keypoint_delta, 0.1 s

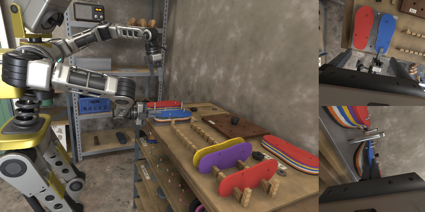R 23 383 918, 96 7 28, 6 -100 3, 3. L -4 198 980, 19 98 8, 38 0 -93, 110. Base. Camera 439, 2 35 94, 100 -7 0

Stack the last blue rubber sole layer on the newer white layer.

R500499500499515500501485500 B500500500
